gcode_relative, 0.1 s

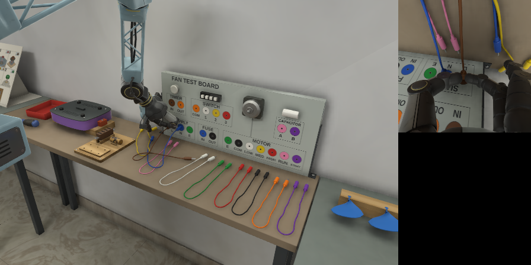R 833 -96 66, 56 -22 -80, 20 97 -13, 4, tips 0 -17 159, 30 95 177, 0 10 162, -30 95 176. Camera -171 -590 601, 84 29 -45, 34 -94 2

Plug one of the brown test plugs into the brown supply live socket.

G91 G1 X-2.1 Y0.3 Z-1.0 A-0.8 B-0.2 C0.9 S5.0
M100 (middle) 0.0 1.9 0.0
